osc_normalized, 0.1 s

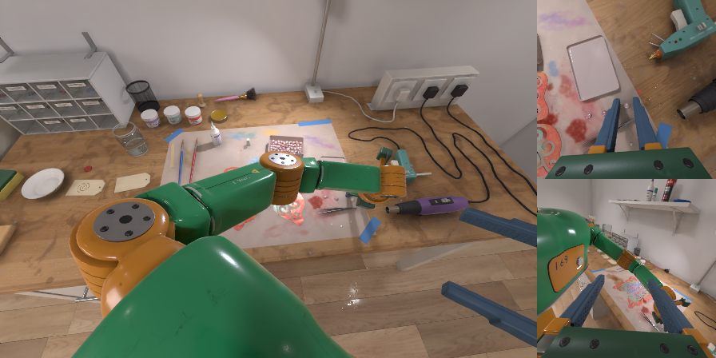R 285 -79 323, -6 97 -22, 99 8 7, 80. L 496 42 21, 39 15 -91, 37 -93 0, 22. Camera 109 43 546, 44 36 -83, 63 -78 0

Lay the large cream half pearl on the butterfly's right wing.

[0.000, 0.000, 0.000, 0.000, 0.000, 0.000, -1.00, -0.002, 0.001, -0.009, 0.000, 0.000, 0.000, 0.44]
